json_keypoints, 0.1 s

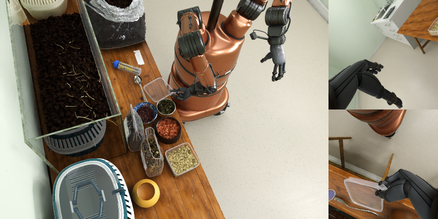R 249 -329 1, -50 -86 -10, 11 5 -99, 1, tips 12 31 105, 20 45 106, 5 46 105, -8 36 47. L 462 -14 330, 0 0 -100, -100 0 0, 81, tips 13 10 103, 18 -89 104, 3 -89 105, -11 -90 102. Camera 929 -712 1180, -44 23 -87, 35 93 7
{"right": {"points": [309.1, -225.9, 13.8, 247.4, -329.4, 12.1, 249.9, -328.3, -9.3], "thumb": [11.9, 31.1, 104.6], "index": [20.1, 44.7, 106.3], "middle": [4.8, 45.7, 105.4], "ring": [-8.3, 36.0, 46.7]}, "left": {"points": [462.2, -13.3, 449.9, 411.8, -13.5, 330.0, 512.4, -13.7, 329.9], "thumb": [12.6, 10.3, 103.3], "index": [17.8, -89.0, 104.3], "middle": [3.4, -89.5, 105.3], "ring": [-10.6, -90.1, 102.1]}}

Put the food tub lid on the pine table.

{"right": {"points": [309.3, -226.1, 14.0, 246.8, -330.0, 19.5, 250.9, -328.1, -16.2], "thumb": [11.9, 22.1, 104.6], "index": [19.1, 56.7, 105.3], "middle": [4.8, 56.7, 105.4], "ring": [-8.3, 35.0, 48.7]}, "left": {"points": [462.1, -13.3, 450.0, 411.7, -13.5, 330.0, 512.3, -13.7, 329.9]}}
